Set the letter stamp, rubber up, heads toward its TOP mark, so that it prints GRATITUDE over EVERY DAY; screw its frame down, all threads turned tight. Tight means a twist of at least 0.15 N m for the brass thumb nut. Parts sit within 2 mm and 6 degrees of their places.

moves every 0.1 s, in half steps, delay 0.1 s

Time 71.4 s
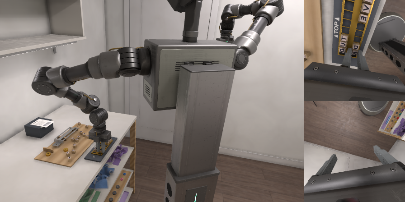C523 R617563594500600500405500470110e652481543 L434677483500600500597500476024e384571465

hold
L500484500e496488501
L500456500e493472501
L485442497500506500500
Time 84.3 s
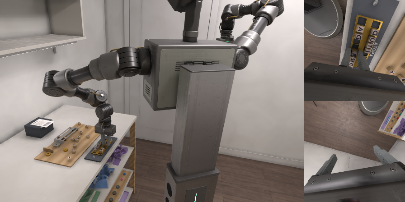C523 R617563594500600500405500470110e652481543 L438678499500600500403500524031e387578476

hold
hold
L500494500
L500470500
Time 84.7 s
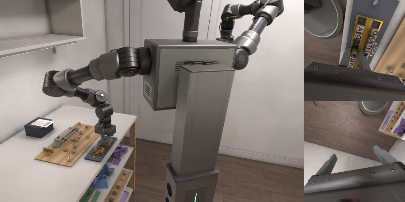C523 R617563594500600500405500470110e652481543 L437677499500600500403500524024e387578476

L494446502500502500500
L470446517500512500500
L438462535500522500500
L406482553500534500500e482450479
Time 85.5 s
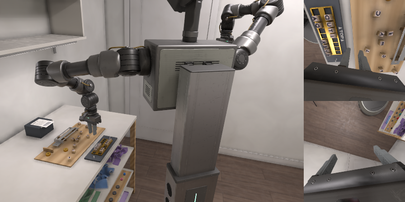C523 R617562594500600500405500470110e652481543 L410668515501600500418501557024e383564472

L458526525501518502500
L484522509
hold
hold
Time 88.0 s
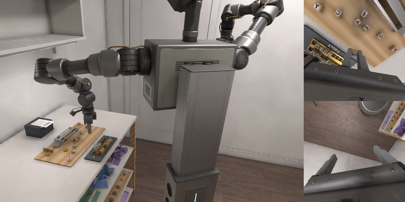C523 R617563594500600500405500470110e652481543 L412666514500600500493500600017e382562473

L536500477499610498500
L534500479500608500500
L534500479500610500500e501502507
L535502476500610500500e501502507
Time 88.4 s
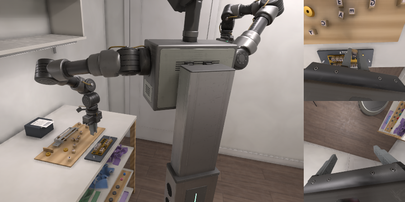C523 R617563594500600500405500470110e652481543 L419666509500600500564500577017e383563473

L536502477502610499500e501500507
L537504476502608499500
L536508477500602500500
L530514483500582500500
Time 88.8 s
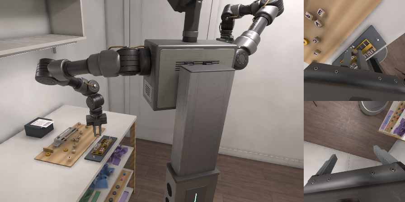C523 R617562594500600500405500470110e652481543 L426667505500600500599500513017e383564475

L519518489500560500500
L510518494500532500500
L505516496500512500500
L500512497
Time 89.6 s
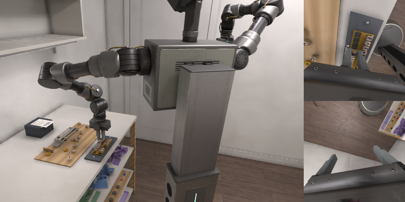C523 R617563594500600500405500470110e652481543 L430672502500600500597500476017e384568476

hold
L500500497
L499502496500502500500
L499510496
L499516498
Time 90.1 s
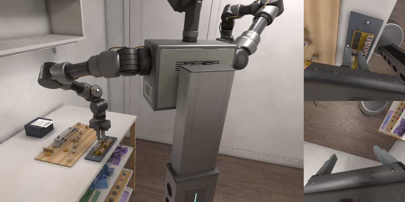C523 R617563594500600500405500470110e652481543 L429672502500600500597500476017e384568476

L500518500
L501516502
L500514500
L500512500
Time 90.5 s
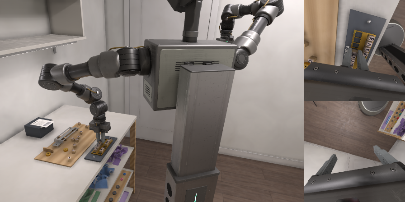C523 R617563594500600500405500470110e652481543 L430675502500600500597500476017e385570476

L500510500
L500510500
hold
hold
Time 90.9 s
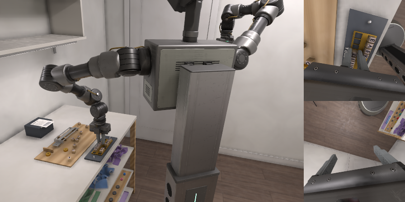C523 R617563594500600500405500470110e652481543 L430677502500600500597500476017e385571477

L500502497500500500515
L500502497500500500507
hold
hold
L501494502
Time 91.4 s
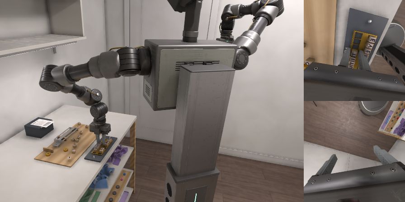C523 R617563594500600500405500470110e652481543 L429678502500600500597500476024e385571476

L501470502
L496446501500496500500
L470452505500474500500e486458480
L443472507500450500495
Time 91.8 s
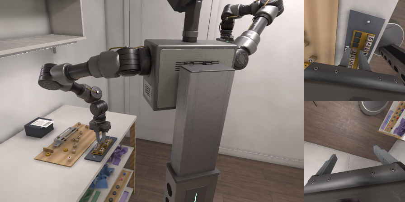C523 R617563594500600500405500470110e652481543 L429671502500600500598500478024e383566474

L420490510500426500500
L408496512500410500500
L404498513500404500500
L407500514500404500500
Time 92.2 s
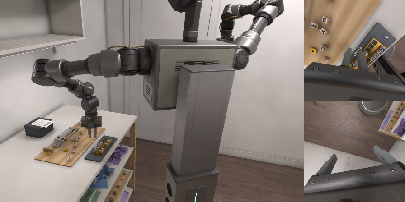C523 R617562594500600500405500470110e652481543 L413669504500600500595500531019e381561465

L411502512500410500500
L418506512500420500500
L441514508500444500500
L464520504500468500500
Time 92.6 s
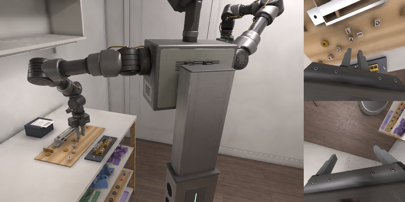C523 R617563594500600500405500470110e652481543 L396669507501600500562499579019e381560462

L484516500498486501500
L496506501
hold
hold
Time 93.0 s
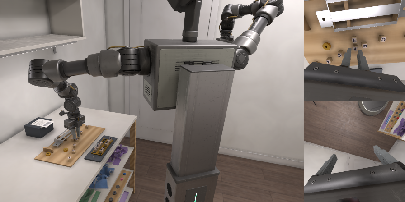C523 R617563594500600500405500470110e652481543 L392672507500600500553500585019e381561463

hold
hold
L500506500
L501510502
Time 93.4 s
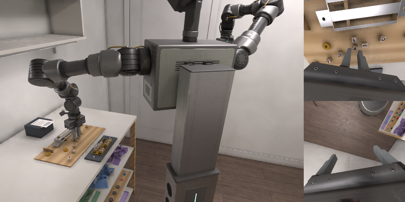C523 R617562594500600500405500470110e652481543 L393672507500600500554500584019e381561463

L501512502
L500510500
L500510500
L500510500
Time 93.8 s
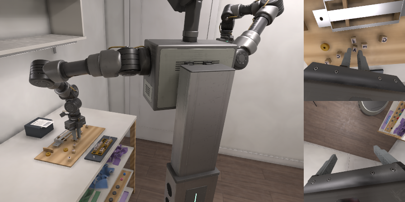C523 R617563594500600500405500470110e652481543 L393674507500600499554500584019e381563464

L500510500e501500510
L500510500
L501508502
L502510499
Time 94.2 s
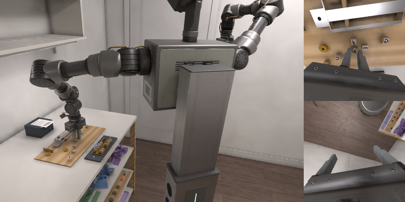C523 R617563594500600500405500470110e652481543 L393676507500600500554500584019e382563466

L500510500
L499506498
hold
hold
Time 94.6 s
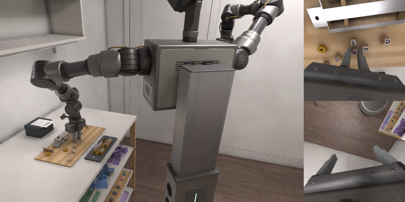C523 R617563594500600500405500470110e652481543 L393678507500600500554500584019e382564466

hold
L500500500500498500491
hold
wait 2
L500490500
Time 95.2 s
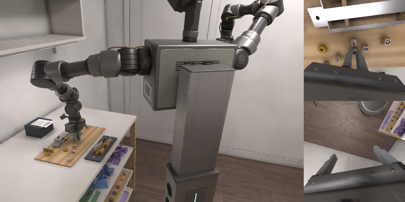C523 R617563594500600500405500470110e652481543 L393678507500600500553500585013e382564466

L500474500500500500496
L500456500
L502444499
L506454498
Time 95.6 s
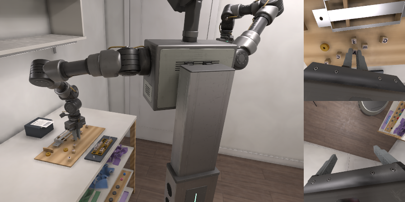C523 R617563594500600500405500470110e652481543 L393672507500600500553500585013e381560463

L515482490
L518510487
L514528491
L506532498
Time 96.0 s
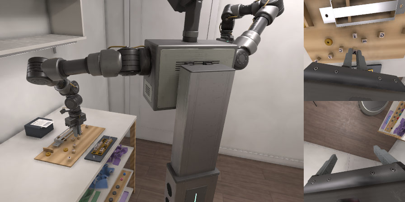C523 R617563594500600500405500470110e652481543 L395669505500600499553500585013e381560462

L502530499
L500526500
L500522500
L500518500
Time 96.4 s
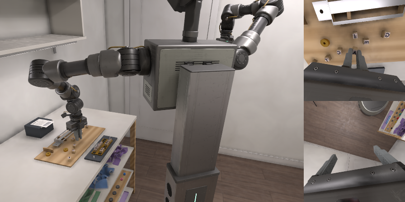C523 R617563594500600500405500470110e652481543 L396675505500600499553500585013e381563464

L500514500
L500510500
hold
hold
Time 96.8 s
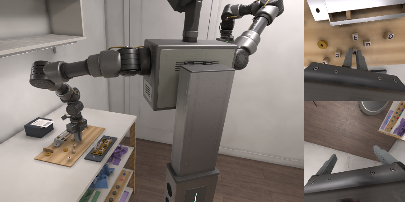C523 R617563594500600500405500470110e652481543 L396678505500600500553500585013e382564464

hold
L500500500500500500515
L500500500500500500507
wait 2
L500486500
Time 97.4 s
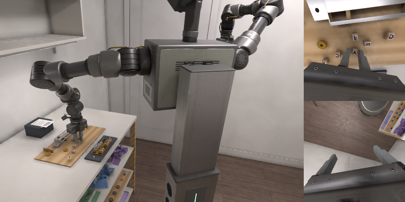C523 R617563594500600500405500470110e652481543 L396678505500600500553500585020e382564464

L500460500
L496442514500490500500
L488450539500466500500
L484476555500454500504
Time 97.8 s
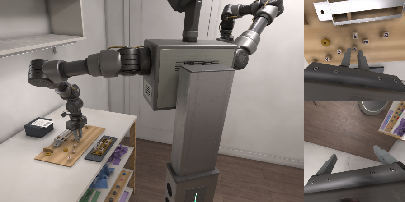C523 R617562594500600500405500470110e652481543 L395670507500600500549500587020e381560463

L488512547500460500500e505510543
L490528529500474500500
L496520511500488500500
hold
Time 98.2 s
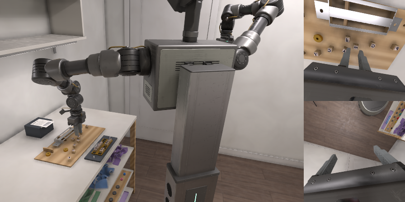C523 R617563594500600500405500470110e652481543 L393672515500600500526500597024e382562470

hold
hold
hold
hold
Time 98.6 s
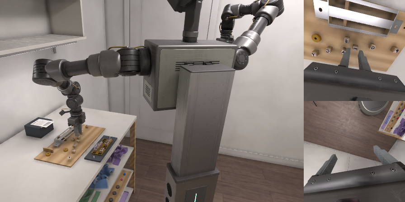C523 R617562594500600500405500470110e652481543 L393672515500600500526500597024e382562470

hold
L500500500
hold
hold
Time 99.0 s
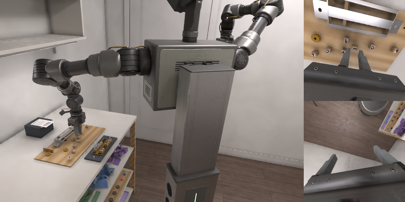C523 R617563594500600500405500470110e652481543 L393672515500600500526500597024e382562470

L498514501
L498528501
L500532500
L500524500
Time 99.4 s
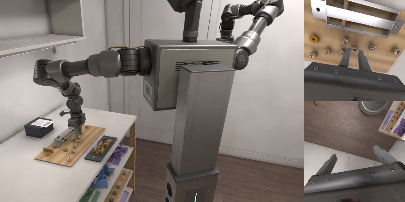C523 R617563594500600500405500470110e652481543 L393675515500600500526500597024e383565471

L500512500
L500506500500498500489
L500502500
hold
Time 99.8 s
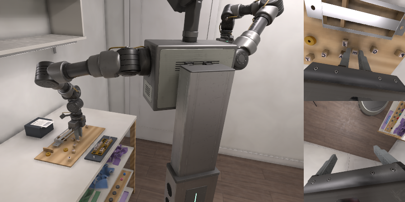C523 R617563594500600500405500470110e652481543 L393678515500600500525500597024e383566472

hold
L500494500
L500470500
L505446496500506500500
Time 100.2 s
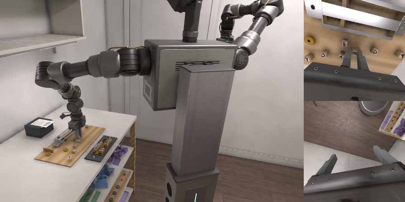C523 R617563594500600500405500470110e652481543 L393677515500600500525500597017e383565471

L522442476500530500500
L542454454500558500500
L561474433500584500500
L570486422500600500500
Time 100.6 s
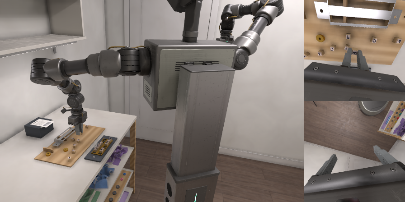C523 R617563594500600500405500470110e652481543 L398667510500600500550500587017e381559463

L576496417499608498500e498492460
L575500418499610498500e498494467
L576504417499610498500e501500473
L575506421500604500500
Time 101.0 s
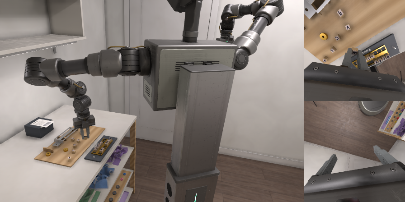C523 R617562594500600500405500470110e652481543 L413666493500600500595500530017e381559456

L562514434500582500500
L545520451500558500500
L524522472499532498500
L508518491
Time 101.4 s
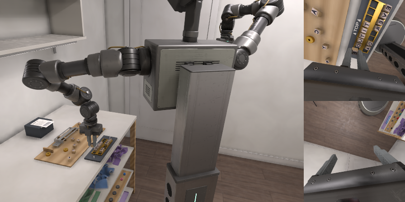C523 R617563594500600500405500470110e652481543 L424669481499600500598501479017e381562454

L500514500
L501510502502500499500
hold
hold
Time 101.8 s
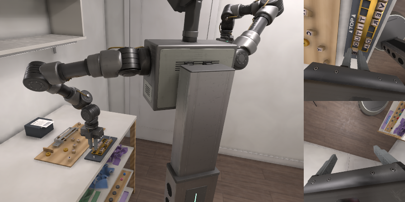C523 R617563594500600500405500470110e652481543 L424672481500600500597500476017e381563454

hold
hold
L498506501
L500514500500498500500
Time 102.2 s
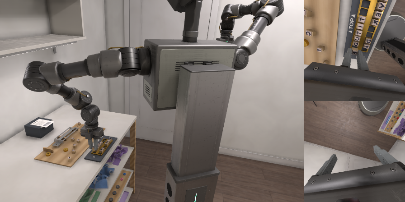C523 R617563594500600500405500470110e652481543 L424672481500600500597500476017e381563454

L500518500
L502518499
L500516500
L500512500
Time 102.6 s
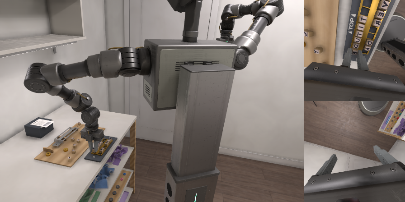C523 R617563594500600500405500470110e652481543 L424676481500600500597500477017e382565455

L500508500
L500508500
hold
hold
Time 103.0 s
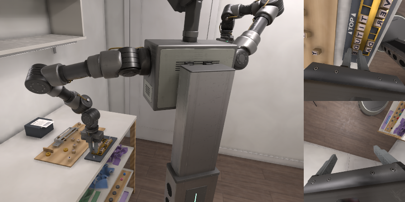C523 R617563594500600500405500470110e652481543 L424677481500600500597500477017e382566456

hold
L500498500500500500515
L500498500500500500507
L500500500
hold
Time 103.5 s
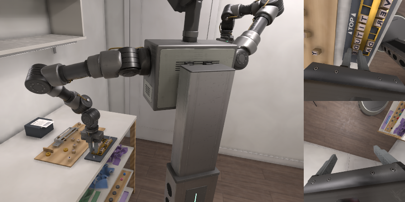C523 R617563594500600500405500470110e652481543 L424677481500600500597500477031e382566456

L500496500
L500470500
L496446501
L475446498
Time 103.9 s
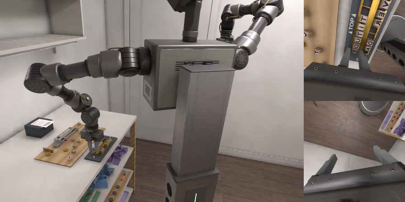C523 R617563594500600500405500470110e652481543 L424672481500600500597500477024e381563454

L448464497498498501500
L417484494
L397496496500496500500
L394504495
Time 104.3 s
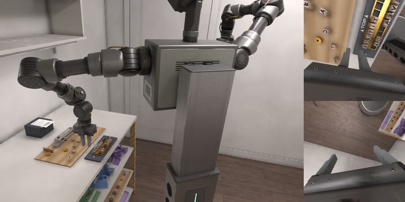C523 R617563594500600500405500470110e652481543 L410667480500600500598500479024e381555444

L409512498
L442522497500498500500
L470526499
L490518501
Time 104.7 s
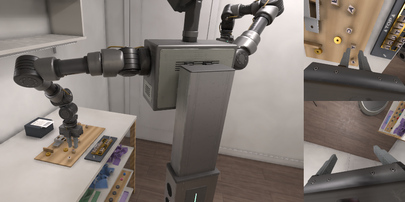C523 R617562594500600500405500470110e652481543 L396671480501600500598499480024e381554442

hold
hold
L502500499
hold
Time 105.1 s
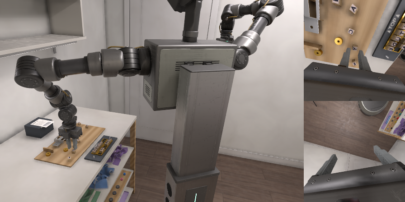C523 R617562594500600500405500470110e652481543 L396672480500600500598500480024e381555442

hold
L501514502
L501528502
L500530500
L500522500
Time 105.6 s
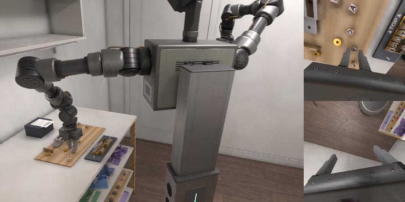C523 R617563594500600500405500470110e652481543 L396675480500600500598500480024e381557445

L500512500
L500506500500500500489
L500502500
hold
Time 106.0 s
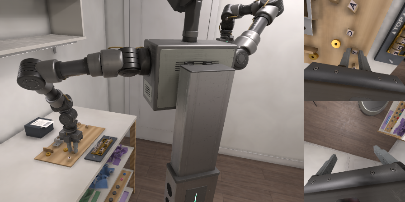C523 R617563594500600500405500470110e652481543 L396678480500600500598500480017e381558446

hold
L500496500
L500472500
L506446500
L527440498
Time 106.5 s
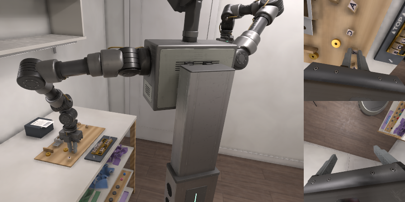C523 R617563594500600500405500470110e652481543 L396674480500600500598500480017e381555443

L557452496500502500500
L591474496
L614488498500504500500e495520538
L622498496e496534561
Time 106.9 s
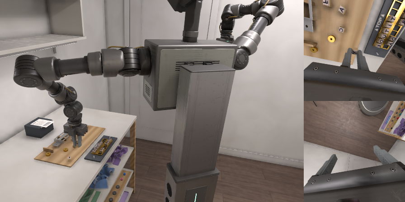C523 R617562594500600500405500470110e652481543 L409666479500600500598500479017e381555443

L617504498500504500500e497544574
L591514496e501546570
L564520498499502498500
L531520500
